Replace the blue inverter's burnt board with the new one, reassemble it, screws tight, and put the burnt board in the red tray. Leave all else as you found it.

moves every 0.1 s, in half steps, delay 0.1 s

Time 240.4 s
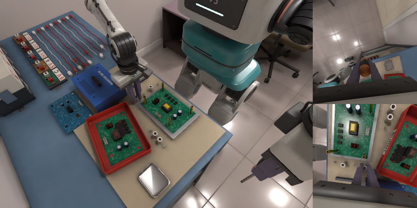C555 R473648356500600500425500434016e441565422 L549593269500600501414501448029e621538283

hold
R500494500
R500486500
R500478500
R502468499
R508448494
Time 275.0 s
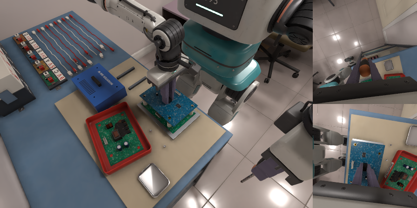C555 R505632342500600501425500434015e454556396 L549593269500600500414501448029e621539283

R500500500
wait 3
R499500498498500501500
R499502498
R500504500
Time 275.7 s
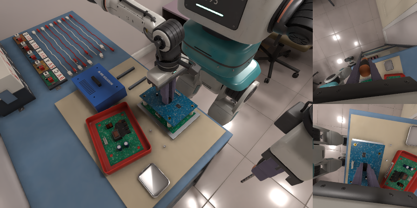C555 R505633342500600500425500434015e454556396 L549593269500600500414501448029e621539283

R500506500
R500506500
R500504500
hold
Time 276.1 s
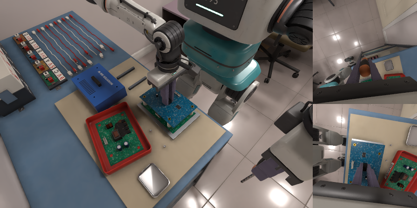C555 R504634341500600500425499434015e454557396 L549593269500600501414501448029e621539283

hold
hold
R501508502
R501518502
R500522500
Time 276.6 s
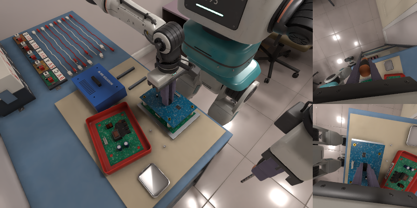C555 R505635342499600500425499434015e454557396 L549593269500600500414501448029e621539283

R500518500
R500508500
R500502500
hold
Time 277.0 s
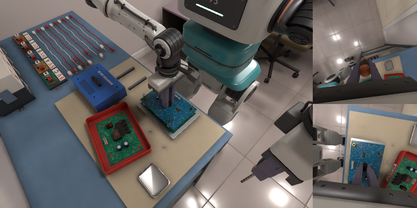C555 R505639342500600500425500434015e454559395 L549593269500600500414501448029e621539283

hold
R500502500500500500520
hold
hold
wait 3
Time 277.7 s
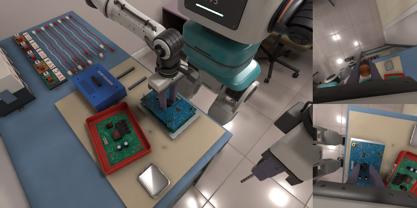C555 R505639342500600500425500434035e454559395 L549593269500600501414501448029e621539283

R500496500
R500486500
R500472500
R500460500
R481456506500500500505e491470519
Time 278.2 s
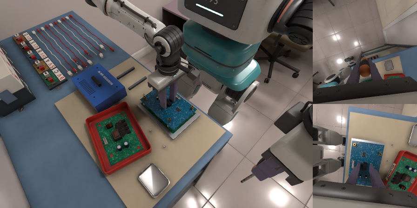C555 R505636342500600500425500434035e453558396 L549593269500600501414501448029e621539283

R450460520
R422468532
R407480536
R399488539
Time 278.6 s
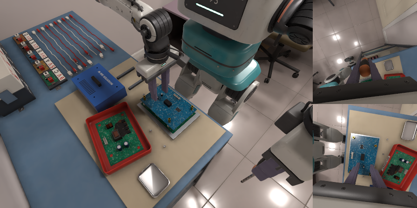C555 R495627346500600500425500434040e448553405 L549593269500600501414501448029e621539283

R399492539
R399496539e475502578
R398498540e481498578
R398498540
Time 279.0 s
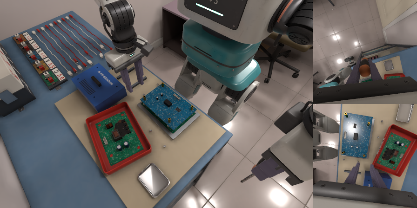C555 R475625353500600500425500434040e441554423 L549593269500600501414501448029e621539283

R399500539
R399504539
R398508540
R407514536
